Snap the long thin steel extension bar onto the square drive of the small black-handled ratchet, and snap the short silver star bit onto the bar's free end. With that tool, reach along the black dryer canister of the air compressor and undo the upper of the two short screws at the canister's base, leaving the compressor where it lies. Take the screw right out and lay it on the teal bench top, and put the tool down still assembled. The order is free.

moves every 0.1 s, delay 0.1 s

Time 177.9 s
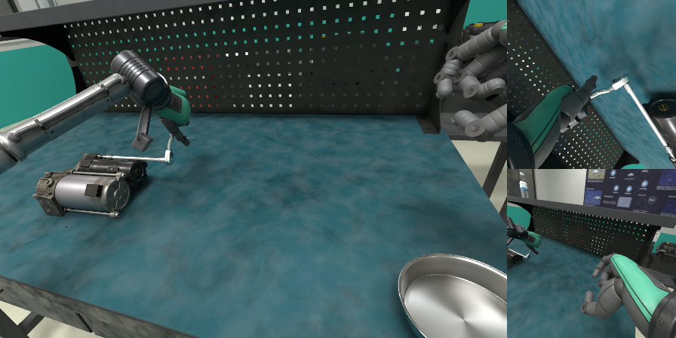C531 R550530321450578537510463592017t517525607i517570608m506544574r490540566l479539560e620530216 L439553403434539564426454451000t564404579i523458558m506461552r488462547l471460544e405536296 E519513

L502500501
L501500501
hold
hold
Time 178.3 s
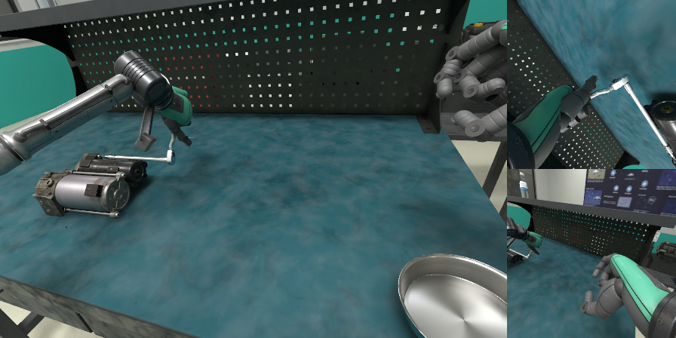C531 R550530321450578537510463592017t517525607i517570608m506544574r490540566l479539560e620530216 L439553404434539564426454451000t564404579i523458558m506461552r488462547l471460544e406536296 E519513

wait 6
L499499500
hold
L499499500
L499499500
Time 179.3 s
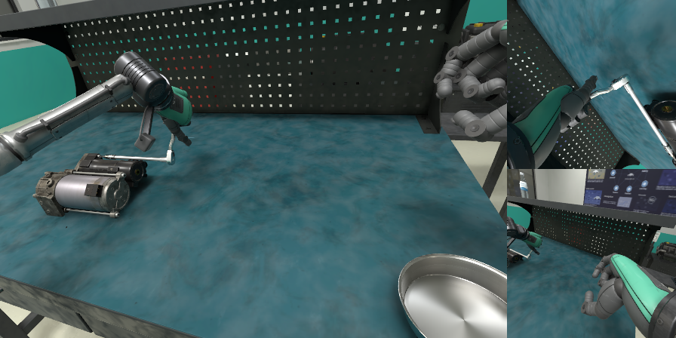C531 R550530321450578537510463592017t517525607i517570608m506544574r490540566l479539560e620530216 L439553404434539564426454451000t564404579i523458558m506461552r488462547l471460544e406537296 E519513

L499499500
L499499500
hold
L499499499
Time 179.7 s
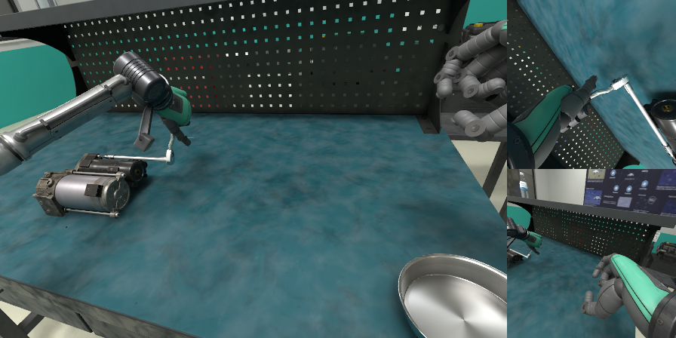C531 R550530321450578537510463592017t517525607i517570608m506544574r490540566l479539560e620530216 L439553404434539564426454451000t564404579i523458558m506461552r488462547l471460544e406537296 E519513

L498499499
hold
L499498500
hold
L499499499
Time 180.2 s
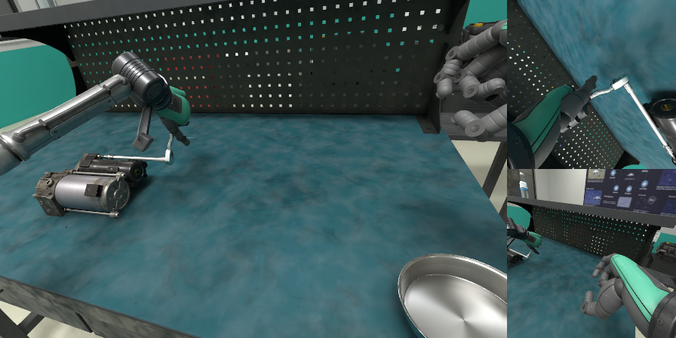C531 R550530321450578537510463592017t517525607i517570608m506544574r490540566l479539560e620530216 L438553404434539564426454451000t564404579i523458558m506461552r488462547l471460544e406537296 E519513

R500499499
hold
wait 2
L499498499499501499500
L498497497499502499500
